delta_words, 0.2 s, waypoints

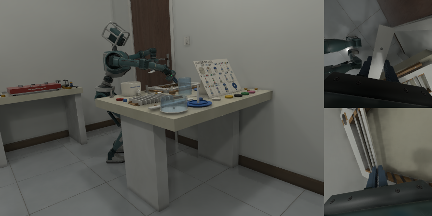R 134 261 2305, 58 71 41, -55 71 -45, 5. L -96 144 2546, 0 100 0, 99 0 -12, 35. Base. Camera 1055, -1 22 97, 100 6 0

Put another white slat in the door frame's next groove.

R right 1 down 3 away 4 tipaway 0 close 5 L right 0 tipaway 0 close 35 B500500500
